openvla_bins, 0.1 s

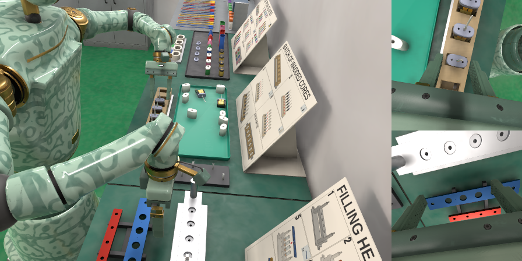R -74 179 718, -5 80 60, -6 60 -80, 110. L -130 -127 1158, -7 99 12, -100 -7 1, 46. Base. Camera 678, 5 -80 -60

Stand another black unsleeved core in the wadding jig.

128 128 128 128 128 128 255 129 116 124 129 127 128 108 128 128 128
